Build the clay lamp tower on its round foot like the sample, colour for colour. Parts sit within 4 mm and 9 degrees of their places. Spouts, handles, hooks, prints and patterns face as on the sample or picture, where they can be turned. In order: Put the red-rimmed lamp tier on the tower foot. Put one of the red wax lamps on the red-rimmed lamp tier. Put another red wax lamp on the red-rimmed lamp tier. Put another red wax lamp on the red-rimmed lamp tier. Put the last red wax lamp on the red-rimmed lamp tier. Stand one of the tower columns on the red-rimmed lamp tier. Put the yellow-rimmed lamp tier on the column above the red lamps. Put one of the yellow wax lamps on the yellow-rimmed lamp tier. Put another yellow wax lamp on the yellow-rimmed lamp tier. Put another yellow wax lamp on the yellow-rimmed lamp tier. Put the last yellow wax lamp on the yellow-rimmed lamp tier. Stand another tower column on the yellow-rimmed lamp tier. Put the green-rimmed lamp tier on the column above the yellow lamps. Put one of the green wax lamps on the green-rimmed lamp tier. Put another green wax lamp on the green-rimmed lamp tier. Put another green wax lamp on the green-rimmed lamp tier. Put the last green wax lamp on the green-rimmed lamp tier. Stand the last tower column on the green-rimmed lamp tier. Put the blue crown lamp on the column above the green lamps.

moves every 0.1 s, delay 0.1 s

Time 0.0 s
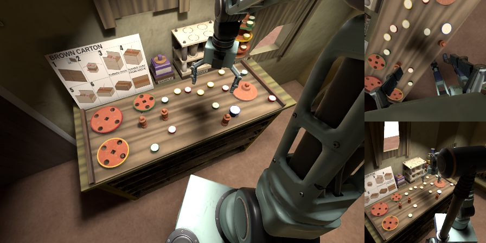C559 R529617362500600500596500471138e541504286 E518559

hold
B501499503
B502495512
B504489524
B506483537
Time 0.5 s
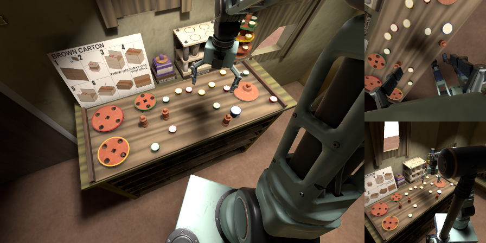C559 R529617362500600500596500471138e541504286 E518559

B508479547
B510476556
B512472565
B513469570
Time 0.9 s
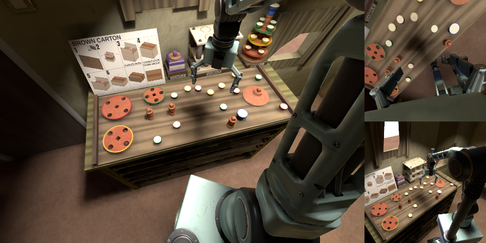C559 R529617362500600500596500471138e541504286 E518559

B513467575
B514467577
B514467577
B514467576
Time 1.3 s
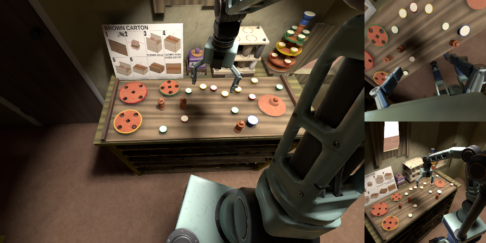C559 R529617362500600500596500471138e541504286 E518559

B513469572
B513471567
B511475559
B509478551
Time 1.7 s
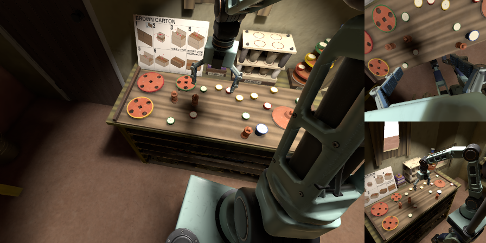C559 R529617362500600500596500471138e540504286 E518559

B507483540
B505488528
B503493517
hold
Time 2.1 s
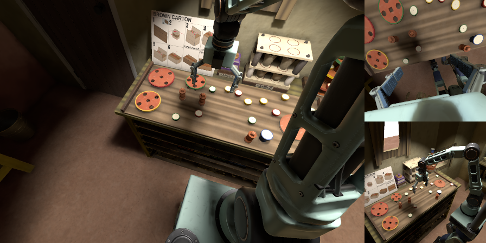C559 R529617362500600500596500471138e541504286 E518559

hold
B500500500
E492489
E477468
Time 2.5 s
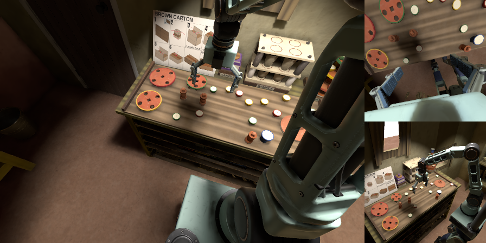C558 R529617362500600500596500471138e541504286 E517559

E463448
E461444
E473461
hold
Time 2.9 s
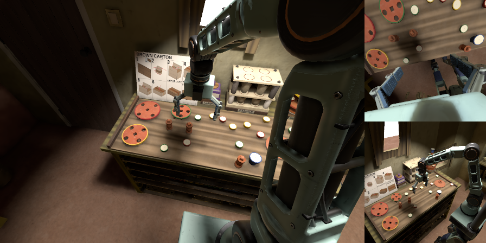C547 R511620362500600500599500484138e533507289 E510548

hold
hold
hold
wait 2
R496500503501499500469
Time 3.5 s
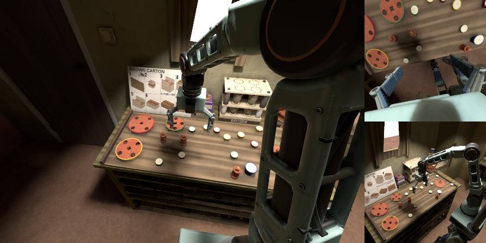C545 R507621362500600500599500487138e532508289 E508545

R491500507502497500500
R482499513504494501500
R473499518505491502500
R465499524507488503500
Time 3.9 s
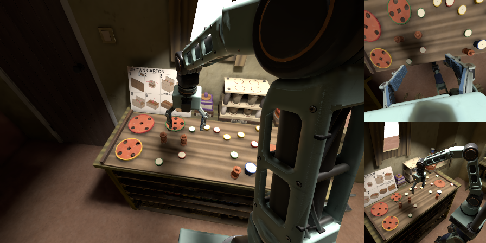C545 R501621366499600504600501494111e531509291 E508545

R460499529508486503500
R457499531509485503500
R456499532510485503500
R456498531510485503500
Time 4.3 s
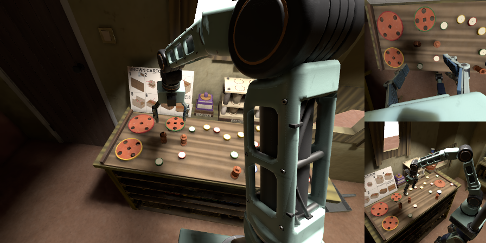C545 R484621378493599515599505515107e527513297 E508545

R457498531509485503500
R457499531509485504500
R456499532510485504500
R456499531510485504500
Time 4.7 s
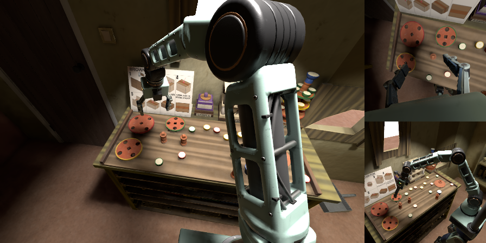C545 R465620391484596525592505538107e522519305 E508545

R457499531510485504500
R458499531510485504500
R460500530509486503500
R463500526508488503500
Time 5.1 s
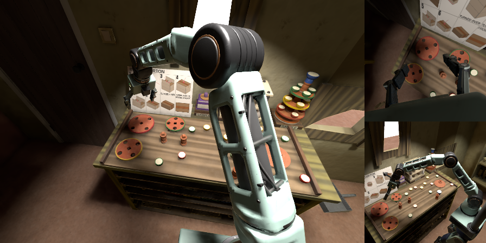C545 R446620405473591533581503558107e516528315 E508545

R469501523507490503500
R476502518505493502500
R481503514503496501500
R487504509
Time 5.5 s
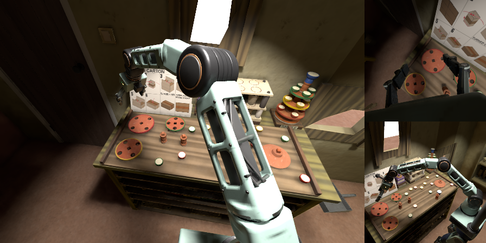C545 R433620413466587535573500569107e511538322 E508545

R494504505
R498502502
hold
hold
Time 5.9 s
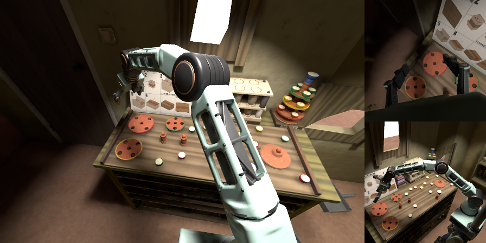C545 R430622415466587536572500569107e509542324 E508545

hold
R501502500
R500507500e502506501
R500513500e502514501
R500520500e501520500
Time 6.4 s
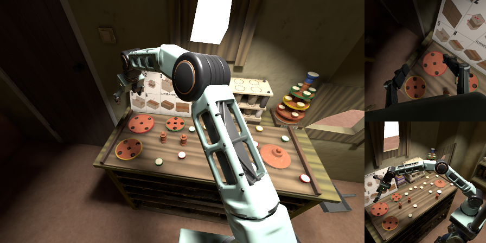C545 R430622415466587536572500569107e509542324 E508545

R500523500e500521500
R500525500e500522500
R500523500e500521500
R500521500e500520500
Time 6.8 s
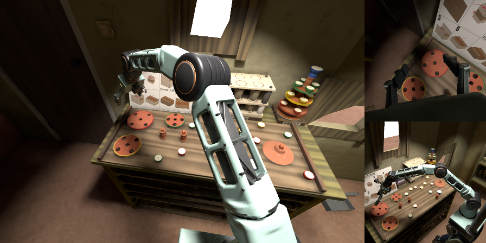C545 R430623415466587536572500569107e509542324 E508545

R500519500e500519500
R500519500e500520500
R500519500e500520500
R500520500e500520500
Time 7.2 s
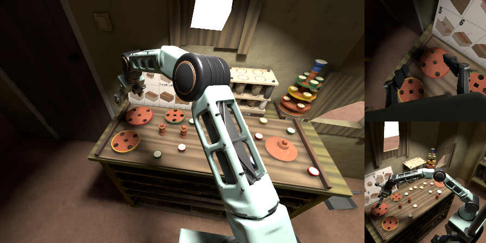C545 R430624415466587536572500569107e509542324 E508545

R500519500e500520500
R500520500e500520500
R500519500e500520500
R500519500e500520499
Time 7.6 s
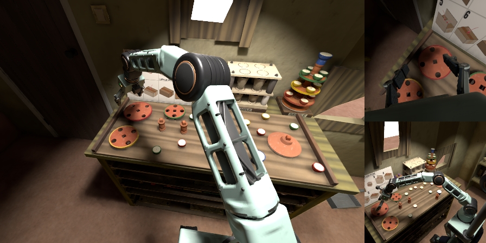C545 R430623416466587536572500569107e509542324 E508545

R499515500e500519499
R500509500e501513499
R500502500e501504499
hold
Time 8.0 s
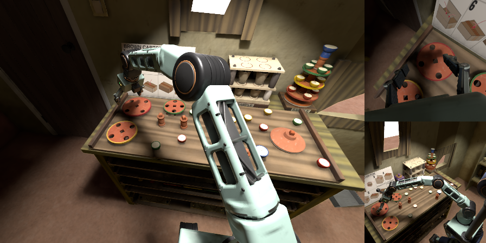C545 R430622415466587536572500569107e509542324 E508545

hold
hold
hold
R502502503
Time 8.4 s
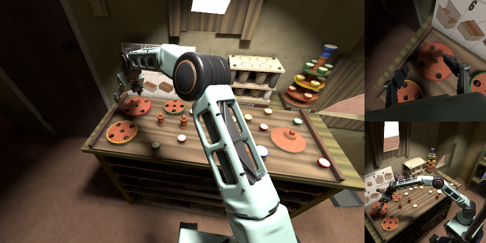C545 R430622415466587536572500569107e509542324 E508545

R503503507500501500500
R506505513500502500500
R508506516500503500500
R508509515
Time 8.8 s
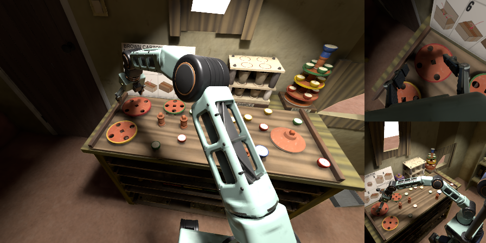C545 R431623419466587537573500568107e509544326 E508545

R506510512
R503509507
R501505503
R500503500
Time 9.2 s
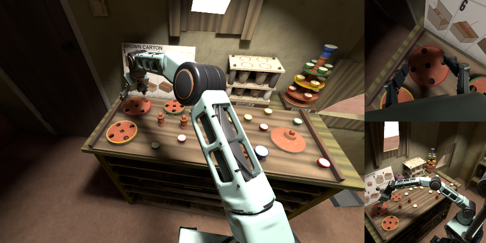C545 R434627423467587537574500567107e509549328 E508545

hold
R500500500
hold
R500500500
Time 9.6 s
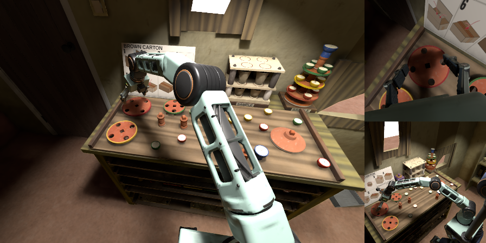C545 R434627424467587537574500567107e509549328 E508545

R500504500
R500508500
R500513500
R500515499
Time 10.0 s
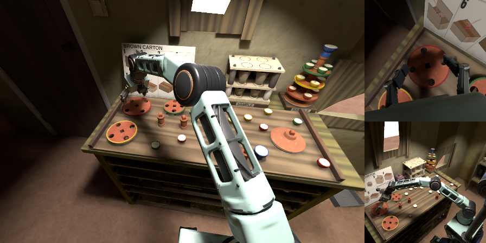C545 R434629424467587537574500567107e509549329 E508545

R500515499
R501514500
R501512501
R500510500
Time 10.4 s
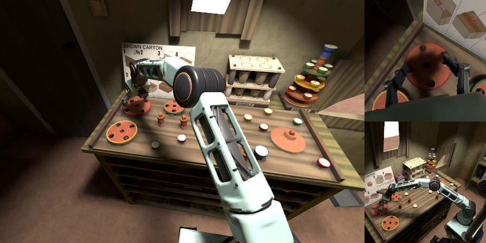C545 R434635423467587537574500567107e509551330 E508545

R500507500
R500505500501500500500
R500504500
R500501499500500500476
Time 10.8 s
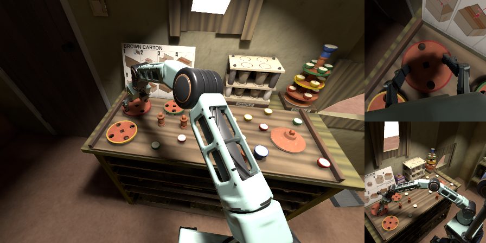C545 R434639424467587538574499567107e508552330 E508545

R500501500
hold
hold
hold
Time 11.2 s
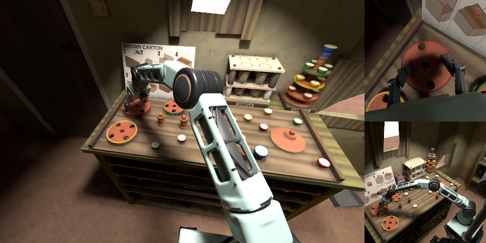C545 R434639424467586538574499567095e508552330 E508545

hold
hold
R500498500
R501493499
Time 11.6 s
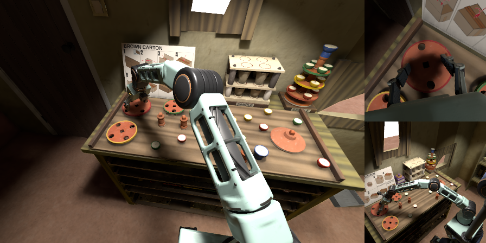C545 R434638424467586538574499567095e508552330 E508545

R505485499500502500500
R511479498500504500500
R524479496500506500500
R536483494500507500500
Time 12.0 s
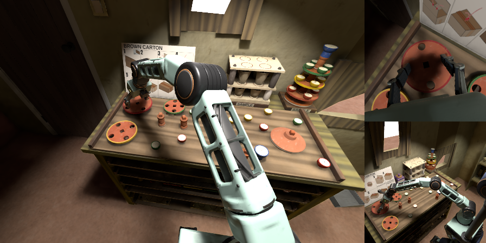C545 R438633423469587539577499564095e510548328 E508545

R545487492500508500500
R549489491500509500500
R551490491500509500500
R550492491499509500500
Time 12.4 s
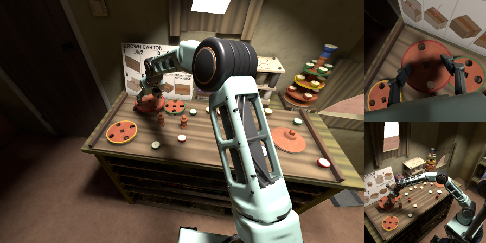C545 R457627420473586543585499553095e519535322 E508545

R551493490499509499500
R550493490499509499500
R552494490499509499500
R551495491500509500500
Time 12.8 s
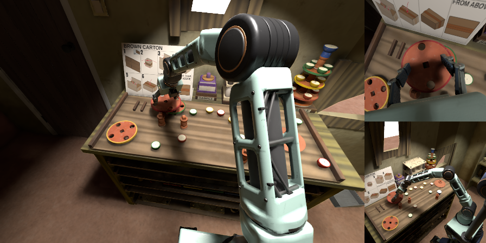C545 R480624416480586546591500541095e527525314 E508545

R551495490500509500500
R551494490500509500500
R551495490499509499500
R550496490499509499500
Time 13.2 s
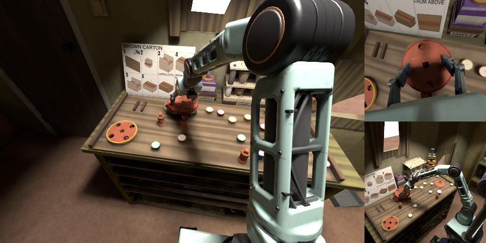C545 R502622412486586549596500529095e535518306 E508545

R551496490500509500500
R551496490500509500500
R552496489500509500500
R550496489499509499500
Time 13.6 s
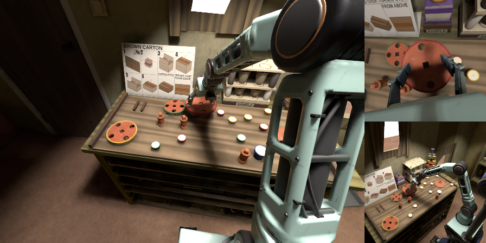C545 R524621408492586550599500515095e541514300 E508545

R550496489499510499500
R551497489500510500500
R552497489500509500500
R551497488500509500500
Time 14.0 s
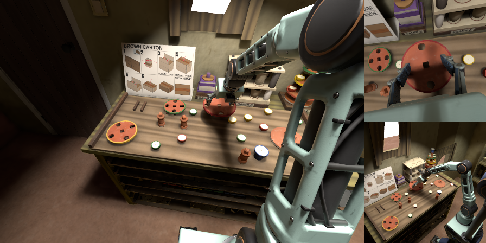C545 R547620403500586550600500501095e546511295 E508545

R550497488500509499500
R551497487500509499500
R549498488500509500500
R548499488500509500500
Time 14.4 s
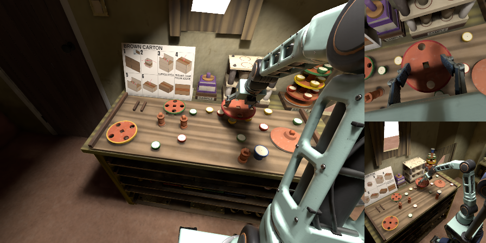C545 R571619397507586550599500486095e553510290 E508545

R543499488500508500500
R536500489500507500500
R528501490500504499500
R522501492500502499500
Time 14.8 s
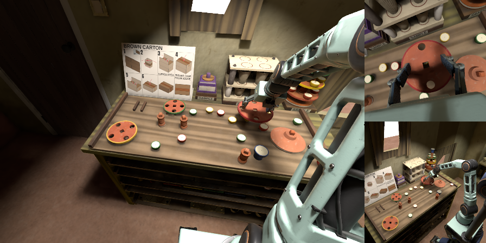C545 R586619393512586549597500477095e556510289 E508545

R514501494
R508502497
hold
hold
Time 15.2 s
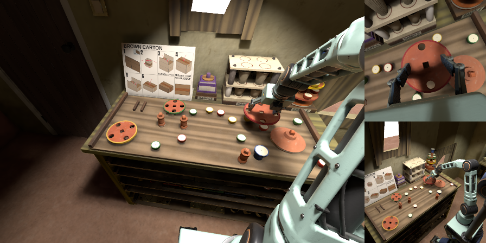C545 R592620391513586549597499476095e559511288 E508545

hold
R500499499
hold
R503498497
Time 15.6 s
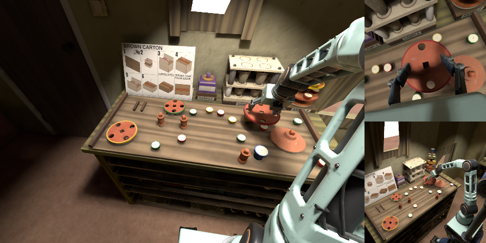C545 R592620391513586549597499476095e559511288 E508545

R507497494
R514496488500501500500
R522496483500502500500
R529495477500502500500
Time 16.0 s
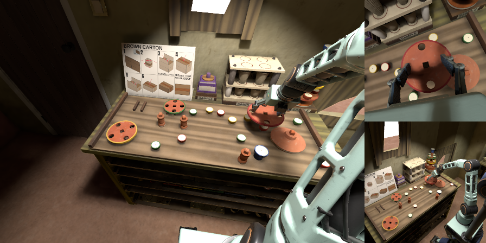C545 R598619386514586549597499475095e561510285 E508545

R534495472500502500500
R535496471500502500500
R534498473500502500500
R529502476499502500500
